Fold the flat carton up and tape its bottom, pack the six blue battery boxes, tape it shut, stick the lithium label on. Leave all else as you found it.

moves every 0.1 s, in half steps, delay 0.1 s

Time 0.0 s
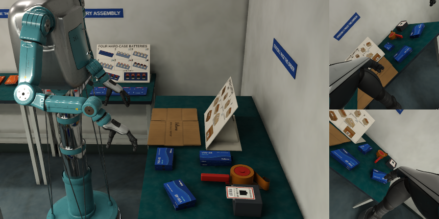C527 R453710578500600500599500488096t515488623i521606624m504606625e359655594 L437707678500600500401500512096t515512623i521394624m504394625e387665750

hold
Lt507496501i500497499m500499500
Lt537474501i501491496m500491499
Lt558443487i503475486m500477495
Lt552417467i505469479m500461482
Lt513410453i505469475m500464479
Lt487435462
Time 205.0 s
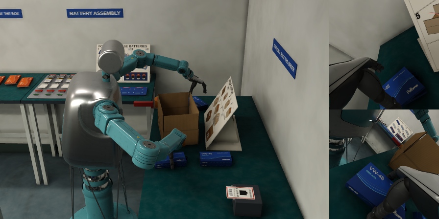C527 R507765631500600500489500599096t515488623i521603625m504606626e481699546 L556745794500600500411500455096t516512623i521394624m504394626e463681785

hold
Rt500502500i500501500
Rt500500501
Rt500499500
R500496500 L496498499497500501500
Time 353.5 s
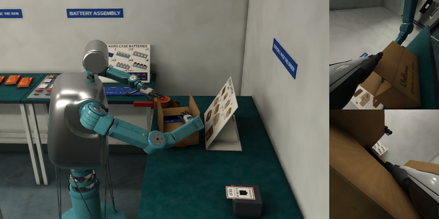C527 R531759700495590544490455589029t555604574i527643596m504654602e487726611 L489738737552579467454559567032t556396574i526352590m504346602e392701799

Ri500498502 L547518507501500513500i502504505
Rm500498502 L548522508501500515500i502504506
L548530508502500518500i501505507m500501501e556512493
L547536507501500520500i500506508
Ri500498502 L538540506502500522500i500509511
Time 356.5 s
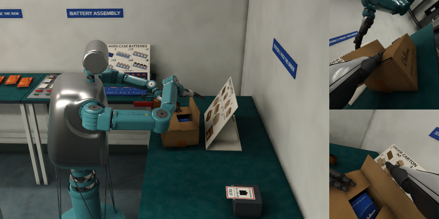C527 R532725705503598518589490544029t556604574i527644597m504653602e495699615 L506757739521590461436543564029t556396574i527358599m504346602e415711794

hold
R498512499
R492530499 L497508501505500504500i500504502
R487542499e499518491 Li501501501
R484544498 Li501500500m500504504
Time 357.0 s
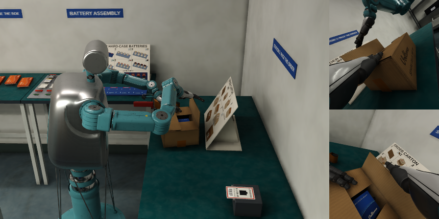C527 R530730705503598518589490544029t556604574i527644597m504653602e495702614 L506758739520590462435541564029t556396574i526358597m504346601e416711794

R482532497 Lt499500501i501499499
R477518498500500500500 Li501500500
R471514498499500497500
R465518495500500496500i500498503 Lt501501501i500504505
R457524494500500496500i500497503 Li500504506m500504505
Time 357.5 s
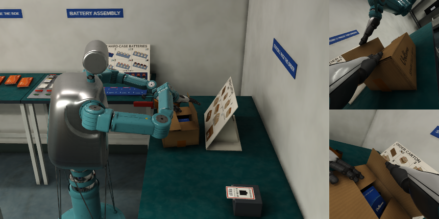C527 R524734704506598520589485543031t556604574i527646594m504654602e495705612 L506758739520590462435541564030t556396574i527356595m504346601e416711794

R451530494498500495500i500497504 Li501501502
R453538495498500493500 L495504518t500501501i501502503
R457542494498500493500i500496504 L493496540i501504505m500505505
R464544495498498493500 L490492567t499501501i500505506
R471544498499500491500i499496505e493520495 L487494585t499500500i500504505e479486509
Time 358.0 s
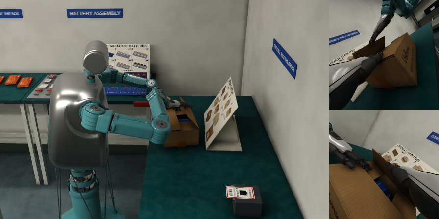C527 R514741703514597520587478543029t556604574i527643597m504653602e493712609 L505756746520591463435541564029t556397575i527357598m505348603e413711795

R479538499499500491500i499496504 L485492595m499503504e482484508
R487532499498500493500 L483484596m499503503e484484509
R490532498500500494500i499497503 L475472578494494515500i500499499m499500500e481478510
R488542498498498493500i500497504 L465460547485484535500t500499500i500497496m500497497
R488550498499498491500 L457450524478474547500m500496496
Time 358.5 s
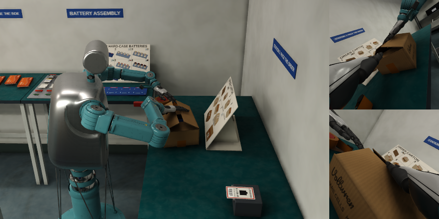C527 R511748702523595522585469543029t554605573i526644596m504653602e492716609 L499751766511590459428536559027t555397575i527359600m504350605e408705797

R490554498497500490500t502499502i500496505 L452448514478470552500i500498497m500497497
R496552499496500488500 L449450515478470554500
R501550498493498485500t501498502 L447454516478470554500
R503542497492498488500t501498502i500494507 L443458519478468552500
R501528498493500495500t494501503 L444462524478466552500
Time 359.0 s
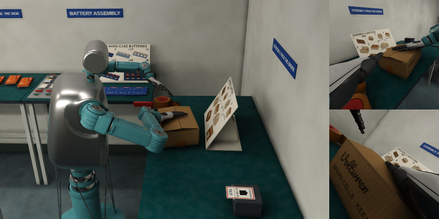C527 R511757702537590522580457543031t556604573i526645595m504656599e489722609 L484737769485579441405505531029t555396575i527357597m504347602e398697800

Rt500499502i500494507m500497504 L442466529478464552500
Rt499499502i500494507m500496504 L442470534481464550500
L441474537483464551500
Rm500496504 L440478539483464549500
Rt499499501i501494506m500496505 L441482542485462550500
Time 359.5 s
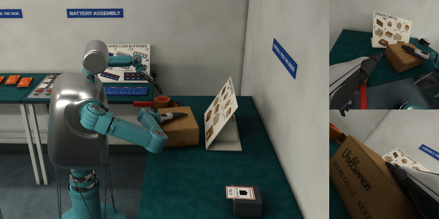C527 R511757702538590522579456543031t555604575i526645596m504655600e489723609 L469729776476560424406467504029t555396575i527357597m504347602e389692800

Rt501498501 L441486544485460550500
Rt500499501i501494506m500495505 L442490546488460549500
Rt506497501i501493507m500495505 L443494549489460547500
Rt504498501m500495505 L454506549489458547500
Rt507497500m500495506 L470524546490458548500
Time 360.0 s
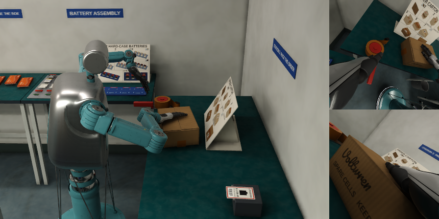C527 R511757702538590522579456543031t555603575i527644596m505654600e489723609 L453726789487539409436426477029t555396575i527357597m504347602e377687798

Ri500493507 L497540535490458548500
Rt506497500 L524550520493456547500
Rt499500501 L541554505496456545500
Rt499501501i500493508m499494506 L546554498496454545500
Rt497501501 L548552497496454544500
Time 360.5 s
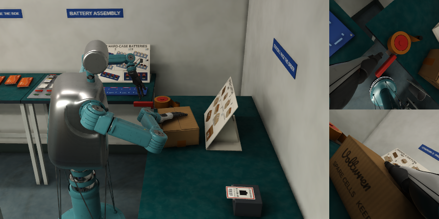C527 R511757702538590522579456543031t558603574i527643597m505654601e489723609 L459738794510532406485407467029t555396575i527357597m504347602e384691800

Rt498501501 L548550497498454544500
Rm500494507 L537538497500464534500
Rt499500501i501493507
Rt498500501 L504504500
hold
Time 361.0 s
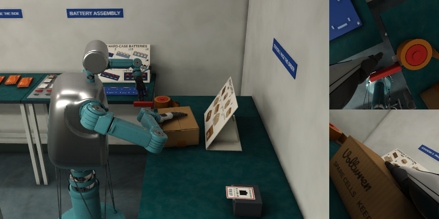C527 R511757702539590522579456543030t557604574i526643597m504654602e489723609 L467746793525535410515407468029t555396575i527357597m504347602e391695800

Rt498500501
L500496500
L500478500
L502466501
Ri501494506 L502476501
Rt498500501 L500492500
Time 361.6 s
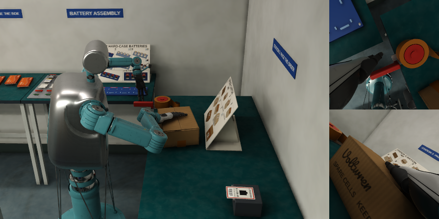C527 R511757702539590522579456543030t556604574i526643597m504654602e489723609 L467741793525535410514407467029t555396575i527357597m504347602e391694800

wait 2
Rt498500501i502494506
hold
Rt497500502m501494507
L504502501
Rm501494506
Rt498500501m501495505
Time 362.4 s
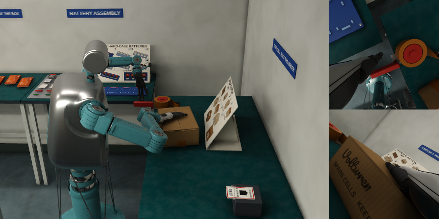C527 R511757702539590522579456543029t554604575i527643597m504654602e489723609 L467741793525535410514407467029t555396575i527357597m504347602e391694800

hold
Rt499500501i501495506m501494506
Rt498500501
Lt501500500i499503504m500501501
Rt499500501i501495505 Lt503502501i498520514m500512509
Rt499500501i501494506m501493507 Lt506505503i497544515m500537517
